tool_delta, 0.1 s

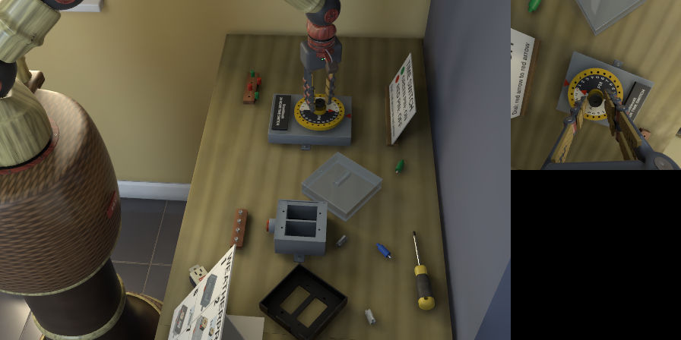R 109 1099 1229, 0 100 0, -96 0 -29, 36. Base. Camera 2055, -4 74 67, 100 5 0

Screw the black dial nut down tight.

R500500499500500441500 B500500500
